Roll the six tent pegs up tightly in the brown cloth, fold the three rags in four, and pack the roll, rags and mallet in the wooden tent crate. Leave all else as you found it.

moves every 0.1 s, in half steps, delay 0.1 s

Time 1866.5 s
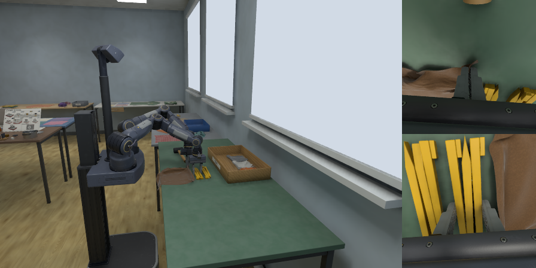C514 R494670641500600499404499474040e423581655 L476668669498594465597510520002e426577737

R498482498
R498484498500502498500
R500484498
R500484498
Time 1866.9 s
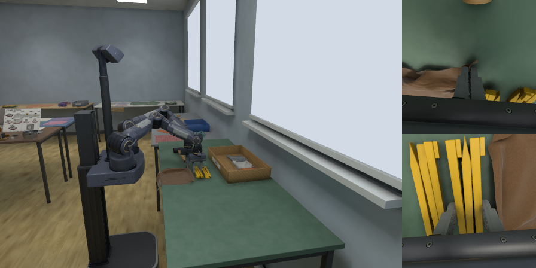C514 R494667641500600500403500474040e423579655 L476668669498594465597510520002e426577737

R500484498
hold
hold
hold
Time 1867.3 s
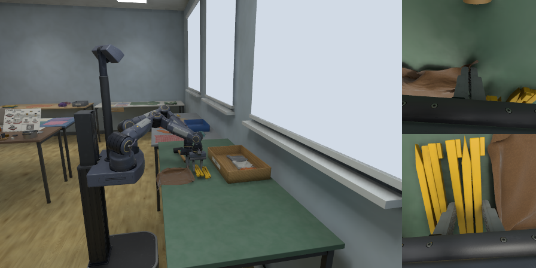C514 R495664641500600500403500474040e422577655 L476668669498594465597510520002e426577737

hold
R508496499
R518496501
R522496504502502500500
R520496504
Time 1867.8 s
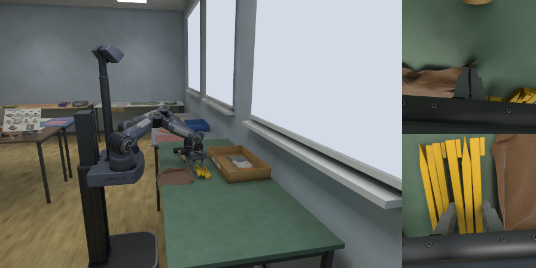C514 R497664642500600500403500475040e424578654 L476668669498594465597510520002e426577737

R520496502500502500500
R522496502
R522498504500502500500
R522500504500504500500
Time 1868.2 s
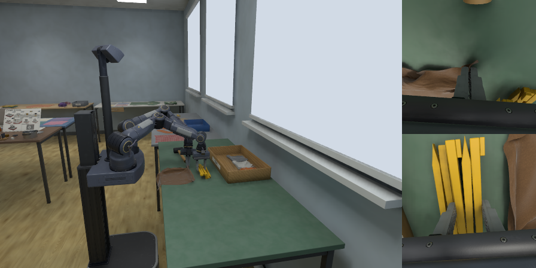C514 R502663643500600500403500476040e428579652 L476668669498594465597510520002e426577737

R522502504
R522500502500504498500
R522500502
R520500502
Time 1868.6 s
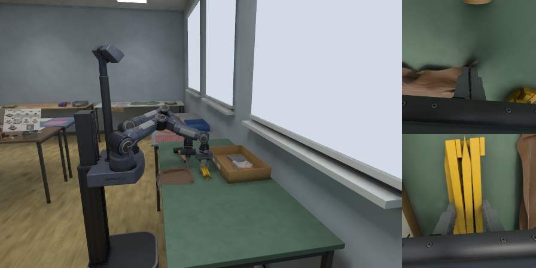C514 R507664644500600500402500478040e432581650 L476668669498594465597510520002e426577737

R512500500500502500500
hold
hold
hold
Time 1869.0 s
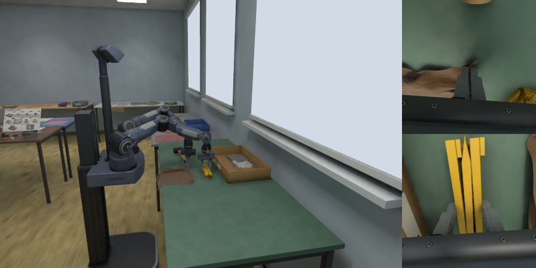C514 R510664645500600500402500480040e434583649 L476668669498594465597510520002e426577737

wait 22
R498500498
R498502498
R498502498
R498502498
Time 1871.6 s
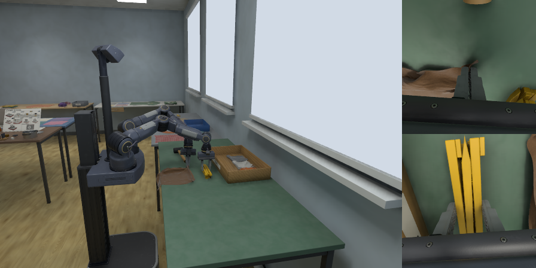C514 R509665645500600500402500480040e434583649 L476668669498594465597510520002e426577737

R498502498
R498502498
R498502500
R498502500
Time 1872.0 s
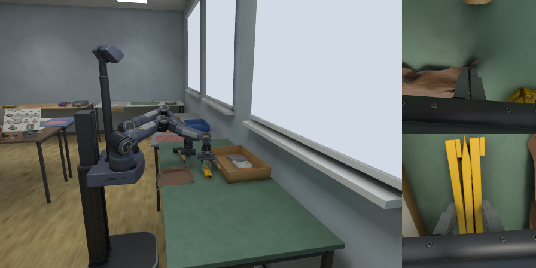C514 R509666644500600500402500480040e435583649 L476668669498594465597510520002e426577737

R498502498
R498504498
R498504498
R498504498
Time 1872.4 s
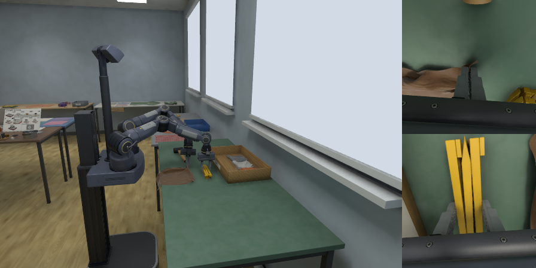C514 R509666645500600501402500480040e435583649 L476668669498594465597510520002e426577737

R498498498500500500500
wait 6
R498498498500500500510
hold
hold
hold
hold
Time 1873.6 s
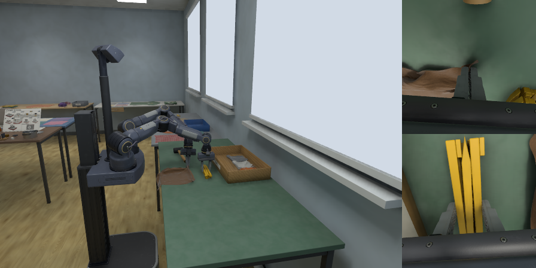C514 R509666645500600501402500480042e435584649 L476668669498594465597510520002e426577737

R498498498500500498491
R498500498500500498495
hold
hold
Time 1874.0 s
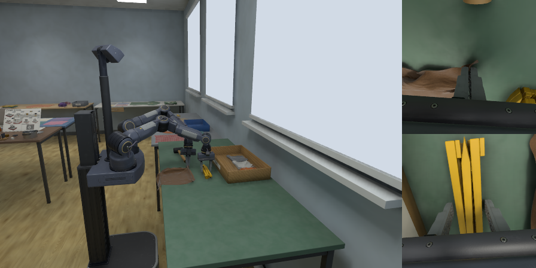C514 R509666645500600501402500480049e434583649 L476668669498594465597510520002e426577737

R498498498
hold
hold
hold
hold
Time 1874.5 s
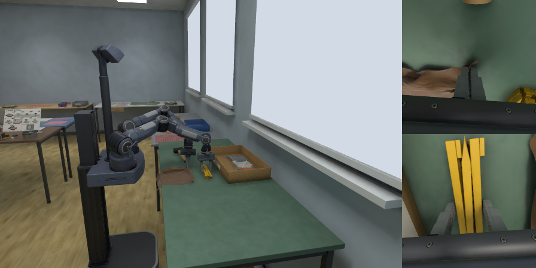C514 R509666645500600500402500480045e434583649 L476668669498594465597510520002e426577737

hold
R498492498
R498484498
R498486498
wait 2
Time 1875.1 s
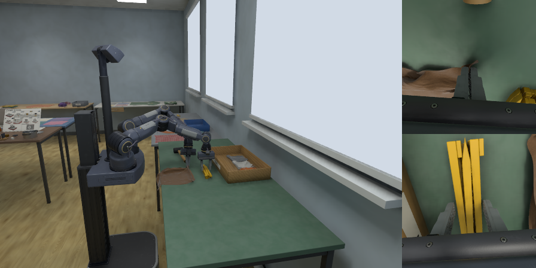C514 R509664645500600501402500480045e434582649 L476668669498594465597510520002e426577737

R497478493
R494460487500500502500
R486460475
R479476462
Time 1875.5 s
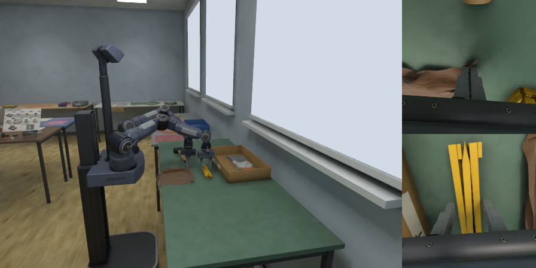C514 R509660643500600500402500480045e434580649 L476668669498594465597510520002e426577737

R473484456
R473486456
R473484456
R473484456
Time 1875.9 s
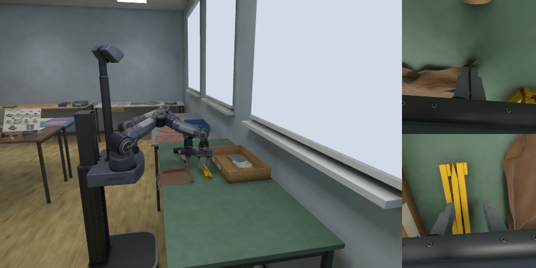C514 R504656635500600500402500480045e431574649 L476668669498594465597510520002e426577737

R471486456
R471488456500498500497
R467494457
R464500461
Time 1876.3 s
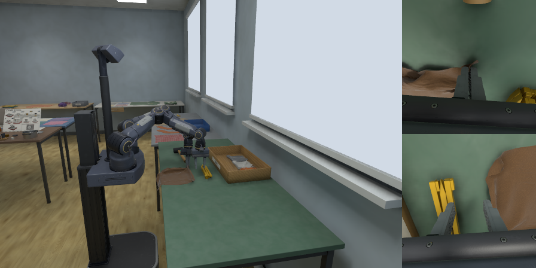C514 R499654626500600501402500479045e428569649 L476668669498594465597510520002e426578737

R462504463
R462502463e489496504
R462502461
R464502463
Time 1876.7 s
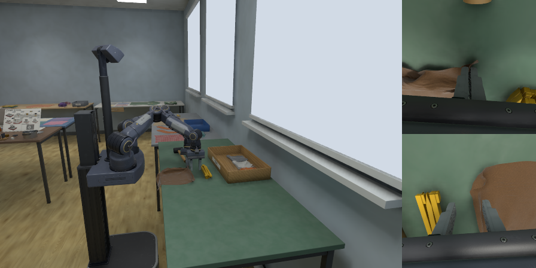C514 R491654619500600501402500479042e425567649 L476668669498594465597510520002e426578737

R476500475
hold
R498500498
hold
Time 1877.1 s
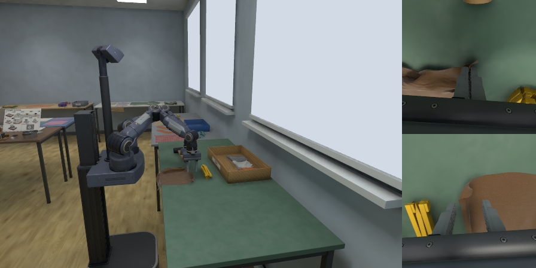C514 R486654614500600501402500479042e424565649 L476668669498594465597510520002e426578737

hold
hold
R498510498500502500497
R499522496498502500495
R499528494
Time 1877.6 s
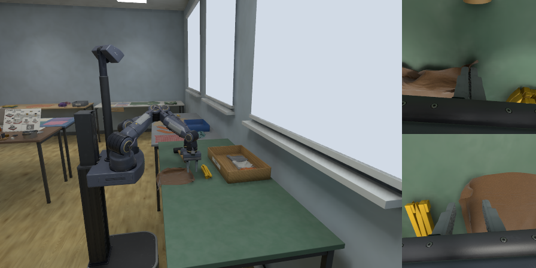C514 R487655614499600500402500479042e424566649 L476668669498594465597510520002e426578737

R499528494
R497528495
R497528495500500498497
R499526496
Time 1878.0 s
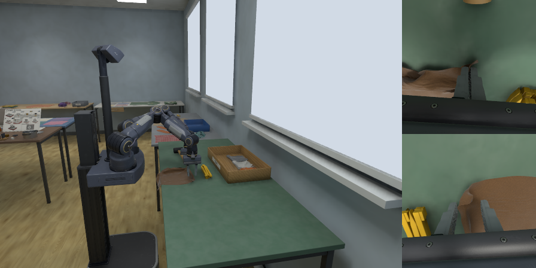C514 R486662613499600499402499480037e426569650 L476668669498594465597510520002e426578737

R499526496
R500526498
R498526498
R498516498
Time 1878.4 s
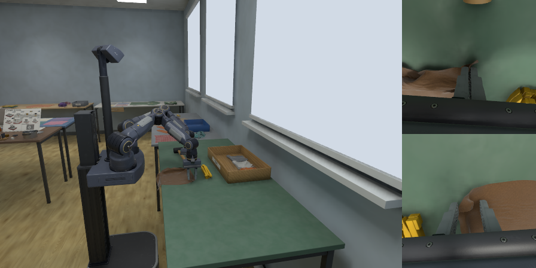C514 R487667612500600500402500480034e428572650 L476668669498594465597510520002e426578737

hold
hold
R498498500
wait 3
R498500500
hold
hold
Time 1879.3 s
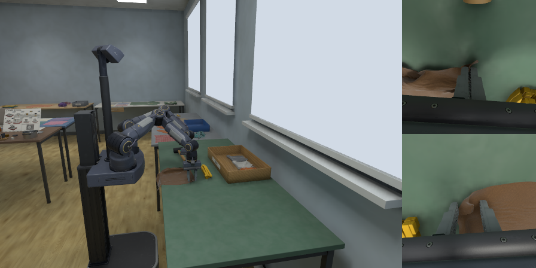C514 R486670613500600500402500480034e429573650 L476668669498594465597510520002e426578737

hold
R498498498500500500495
hold
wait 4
R500500498500500500493
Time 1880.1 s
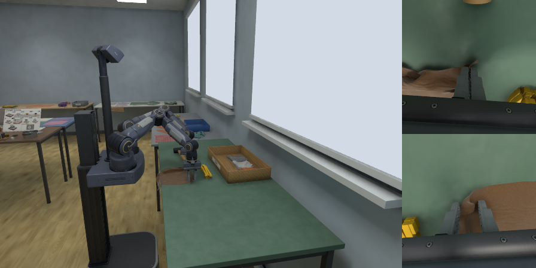C514 R486670613500600499402500480029e429573650 L476668669498594465597510520002e426578737

R502500498
R504498501500500500496
R504498501
R504498499500500500495
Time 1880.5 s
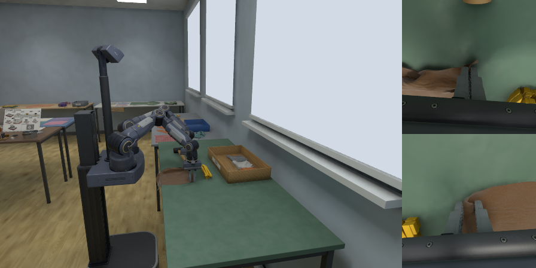C514 R487670613500600499402500480018e429573650 L476668669498594465597510520002e426578737

R504500499
R504500499500500500496
R502500498
R502498498502500500497
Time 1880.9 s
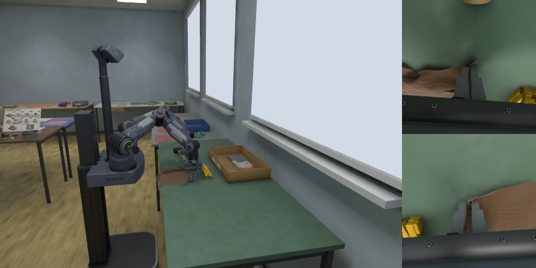C514 R488670613500600499402500480008e430574650 L476668669498594465597510520002e426578737

R504498501
R504498501
R504500499
R504500499
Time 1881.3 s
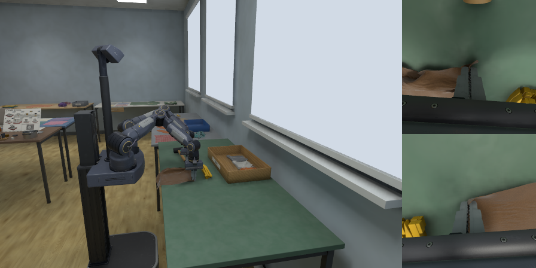C514 R489670613500600500402500480002e431574649 L476668669498594465597510520002e426578737

R504500499
hold
hold
hold
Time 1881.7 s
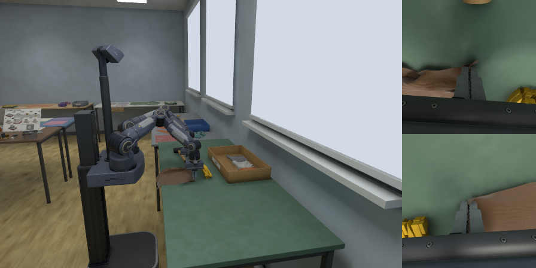C514 R490670613500600500402500480002e431574649 L476668669498594465597510520002e426578737

hold
R500498500500500500497
hold
hold
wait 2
